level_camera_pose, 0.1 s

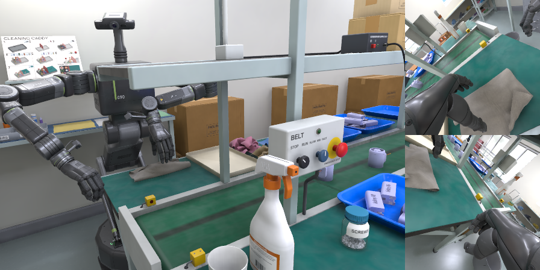R -400 444 874, 15 99 -4, 95 -16 -29, 30, tips 15 24 124, 21 69 126, 4 69 125, -12 70 122, -28 72 109. L -202 394 1106, -1 100 3, -51 -3 86, 90, tips 15 6 125, 21 -99 125, 4 -99 125, -13 -100 121, -28 -99 105. Base. Camera 461, -1 27 96, 100 5 0
R400611469515599496595484471030t500500500i500500500m500500500r500500500l500500500 L449598527499600503449497586090t500500500i500500500m500500500r500500500l500500500 B500500500

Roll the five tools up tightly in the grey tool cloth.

Rr500499500 L452599524500600501448499586090
